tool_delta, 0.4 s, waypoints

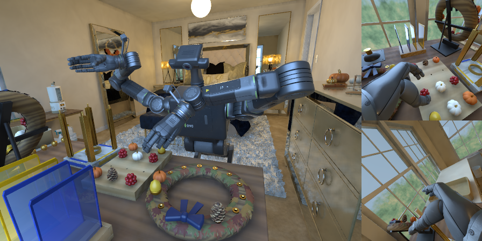R -387 -40 751, -33 18 -93, -94 -15 31, 96, tips 15 -12 123, 21 106 124, 4 106 125, -13 107 122, -28 104 102. L -111 254 597, -52 82 25, 43 0 90, 54, tips 15 -12 125, 23 -81 125, 6 -81 125, -10 -40 66, -21 -39 59. Base. Camera 357, -1 27 96, 100 4 0

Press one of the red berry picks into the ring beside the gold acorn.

R500499500500500500500 L497505510500499500501t500500500i500500500m501500500r500500500l501500500 B500500500
